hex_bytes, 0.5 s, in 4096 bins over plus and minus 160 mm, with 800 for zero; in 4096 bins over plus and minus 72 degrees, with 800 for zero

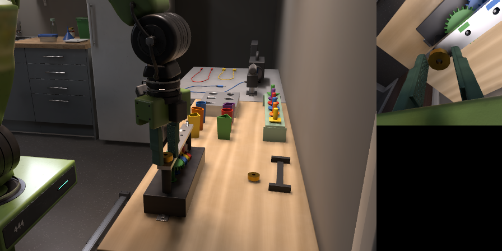R -47 309 664, 0 100 0, 61 0 79, 36. Base. Camera 426, 0 33 94, 100 0 0

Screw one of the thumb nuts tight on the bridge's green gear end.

80180180080B7FE334A78800800800
